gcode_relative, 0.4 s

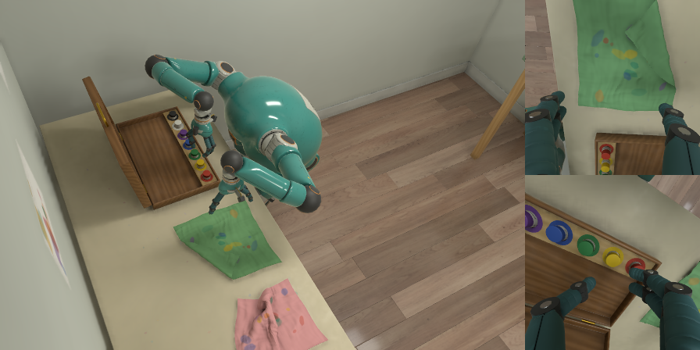R 354 82 128, 12 6 -99, -47 88 -1, 46, tips 0 -32 146, 12 31 147, -12 31 146. L 368 389 157, -1 0 -100, 100 -1 -1, 126, tips 0 75 145, 12 -74 147, -12 -74 147. Base. Camera 828 1258 1554, -35 -52 -78, -88 47 8

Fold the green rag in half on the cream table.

T1 G91 G1 X0.0 Y0.0 Z0.0 A0.0 B0.0 C0.0 S46.1
M100 (base) -0.8 3.4 0.0
